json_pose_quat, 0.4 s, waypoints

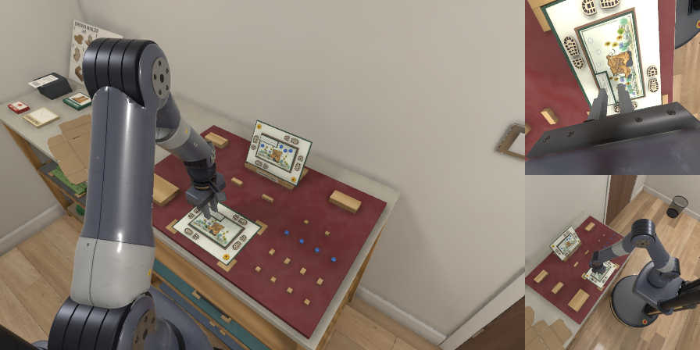R 440 192 55, 0 0 -100, -100 -2 0, 21. Base. Camera 61 -285 764, 58 43 -69, 59 -81 -1
{"arm": {"position": [0.440, 0.192, 0.055], "rotation": [0.000, -0.713, 0.701, -0.002], "gripper": 0.021}, "base": [0.000, 0.000, 0.000]}

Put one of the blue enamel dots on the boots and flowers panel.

{"arm": {"position": [0.467, 0.120, 0.068], "rotation": [0.000, -0.866, 0.500, -0.002], "gripper": 0.023}}
